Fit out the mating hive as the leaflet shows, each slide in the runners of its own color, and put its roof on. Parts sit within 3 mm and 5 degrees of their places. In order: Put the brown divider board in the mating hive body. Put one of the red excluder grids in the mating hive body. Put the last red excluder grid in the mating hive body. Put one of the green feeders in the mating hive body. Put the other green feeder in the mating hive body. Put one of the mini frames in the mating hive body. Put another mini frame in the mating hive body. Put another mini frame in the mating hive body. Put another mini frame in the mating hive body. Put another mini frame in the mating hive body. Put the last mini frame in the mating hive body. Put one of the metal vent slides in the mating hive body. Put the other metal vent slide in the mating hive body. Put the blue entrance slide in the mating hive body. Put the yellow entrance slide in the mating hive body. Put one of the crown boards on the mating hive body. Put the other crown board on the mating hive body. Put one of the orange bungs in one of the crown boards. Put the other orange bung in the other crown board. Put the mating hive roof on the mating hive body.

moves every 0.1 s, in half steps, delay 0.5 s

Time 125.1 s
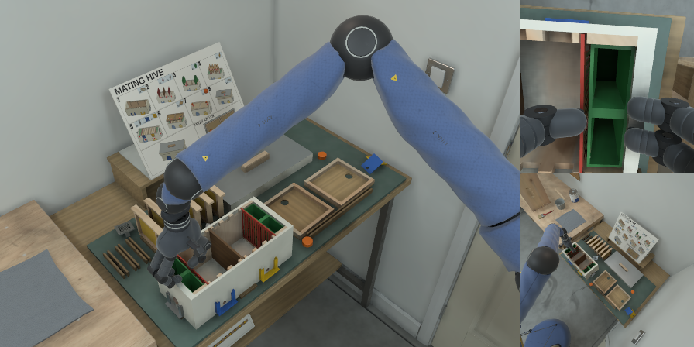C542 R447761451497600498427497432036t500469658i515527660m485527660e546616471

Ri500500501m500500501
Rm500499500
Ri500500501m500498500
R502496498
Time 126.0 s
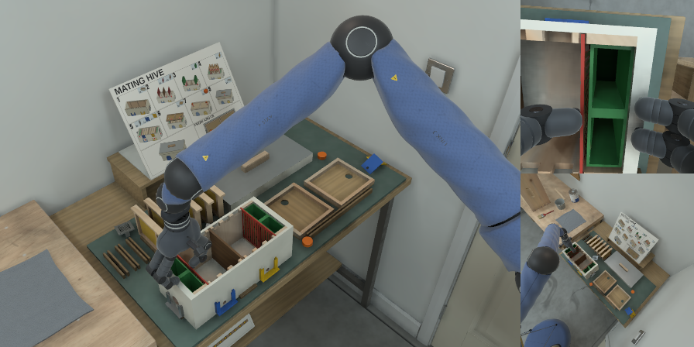C542 R447761451497600498427496432043t500467659i515532660m485532660e546616471

R502472500
hold
R502494500
hold
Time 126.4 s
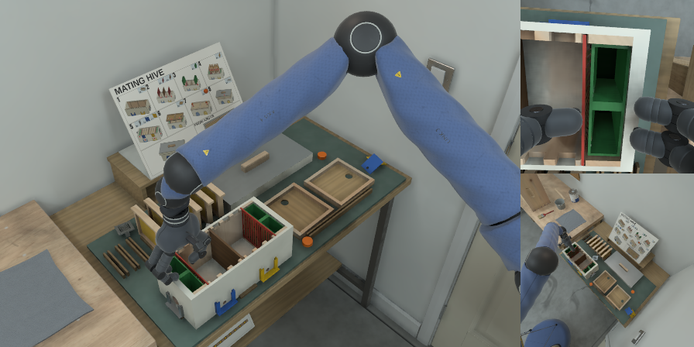C542 R447754451497600498427496432043t500467659i515532661m485532660e548612470

hold
hold
hold
R506496500
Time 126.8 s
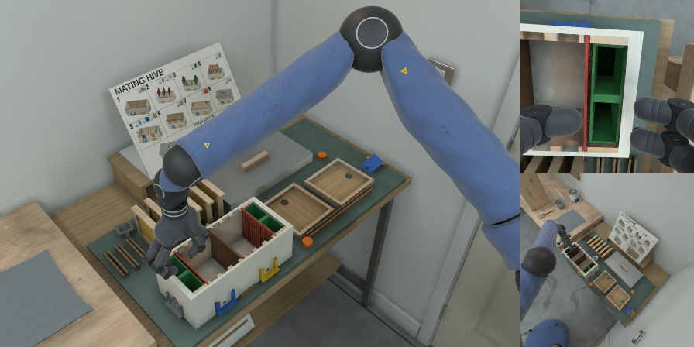C542 R447751451497600498427496432043t500467659i515532661m485532660e549611470

hold
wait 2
R497496508t500506500i500494500m500495500
R489498523
R477500544m500495500e473516488
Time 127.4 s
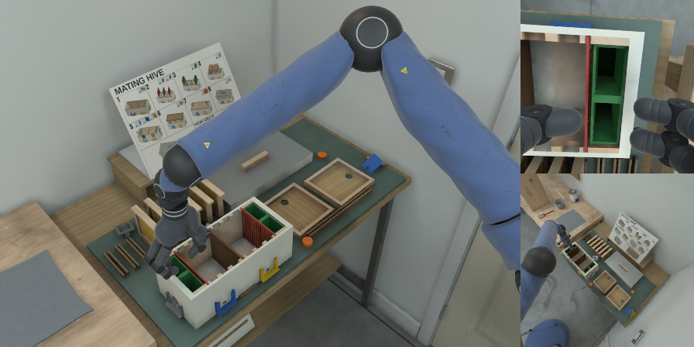C542 R447751451497600498427496432043t500467659i515532661m485532660e550611470

R464502562502500498500t500503500i500494500m500495500e465522484
R456502573t500502500m500495500e459532485
R455506579t500502500e457540489
R455506581500500500500t500503499e455544487
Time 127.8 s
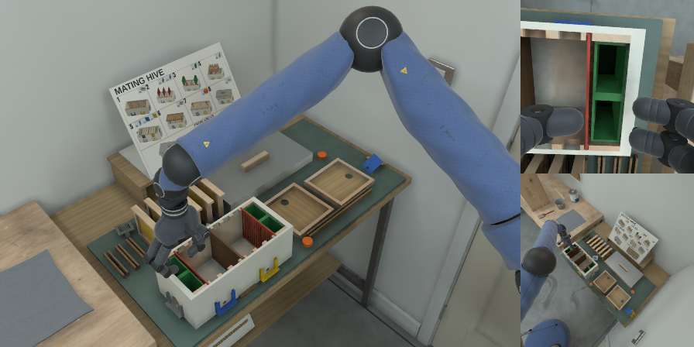C542 R445751454497600498427497432034t500472659i515527660m485528660e549612470

R453506581t500500499i500498499
R453510579502500500500t500502500i500500499
R455514579t500501500i500499499m500499500
R455514579i500501500
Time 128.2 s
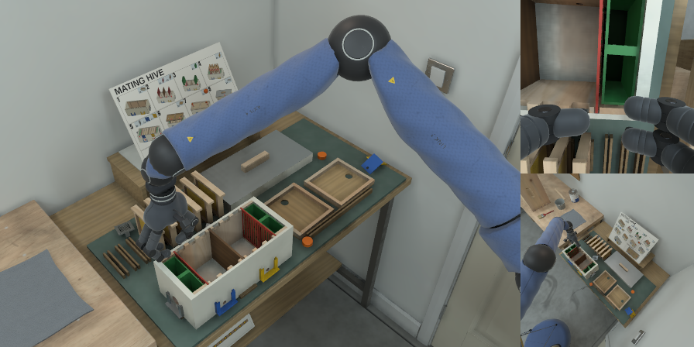C542 R436753468499600499427498432027t500474659i515523660m485523660e542616467

R455514579502500500500
R458516573
R464518560
R480510535502498502500m500501500
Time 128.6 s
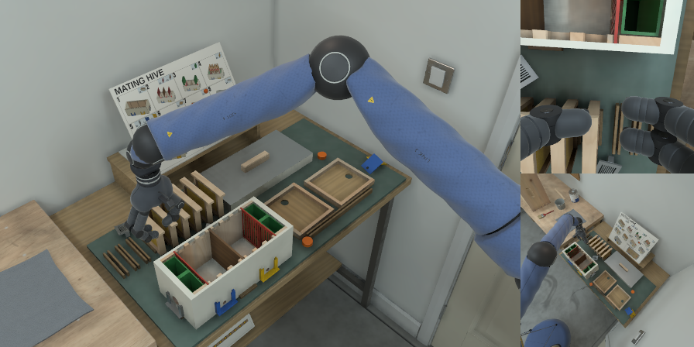C542 R425756486500600499427499432024t500476658i515522660m485522660e533625463

R497500510
hold
R506494498
hold
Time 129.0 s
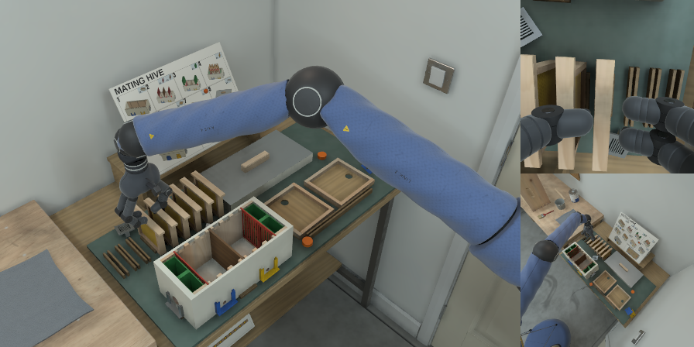C542 R416760502501600499427500432024t500476658i515522660m485521660e523639459

R502506500
R504514500500502502500
R506518500
R506518500
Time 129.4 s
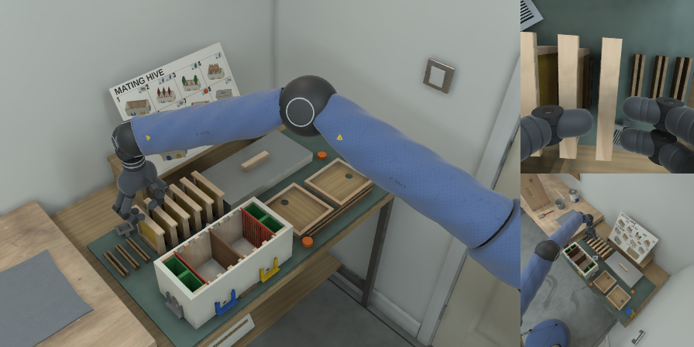C542 R415761503501600500428500431024t500476658i515522660m485522660e522640459

R504516498
R504514498
R504510498
R504504498
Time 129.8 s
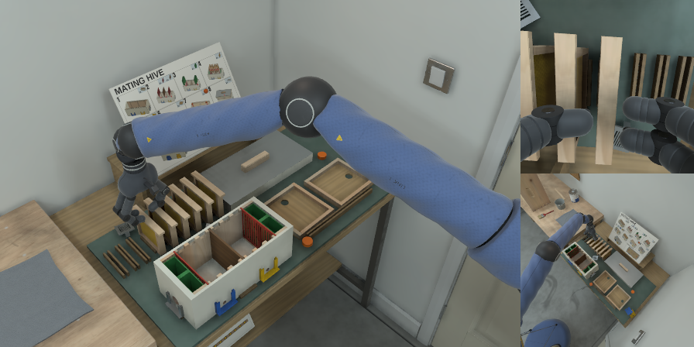C542 R415764504500600500427500432024t500476658i515522660m485522660e522642460

R504500498
hold
hold
Rt500504500i500496500m500496500
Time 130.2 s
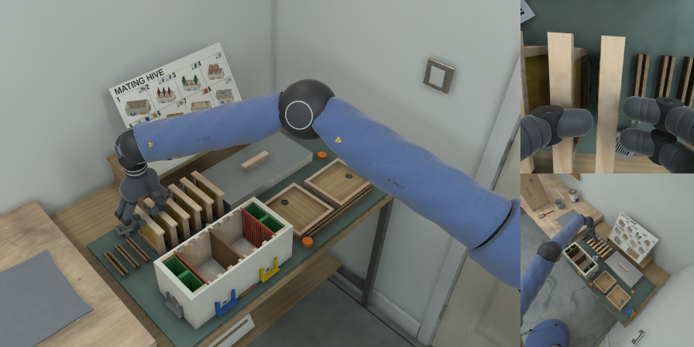C542 R415768504500600500427500432024t500476658i515522660m485522660e522644461

Rm500495500
Rt500504501i500495500
Rt500503501i500495500m500495500
Rt500502501i500496500m500495500
Rt500499501i500499500m500499500
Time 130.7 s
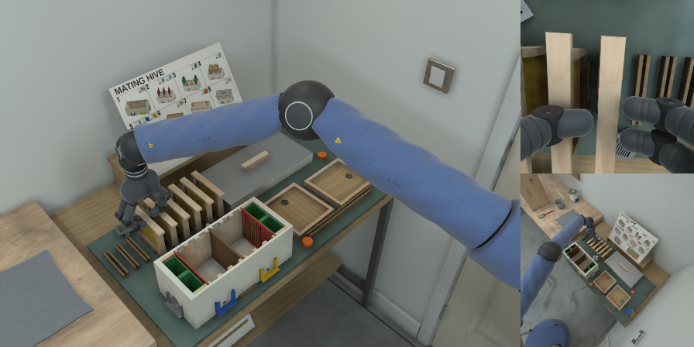C542 R415768504500600500427500432022t500477658i515522660m485522660e522644461

Rt500500499
Rt500502498i500498499m500498498
Rt500503498i500497498m500497498
hold
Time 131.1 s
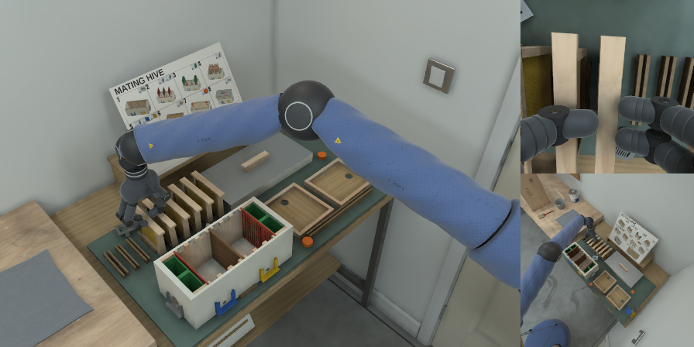C542 R415768504500600500427500432013t500481658i515517660m485517660e522644461

Rt500504498i500496498m500496498
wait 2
R504492498
R504486498
R504474498
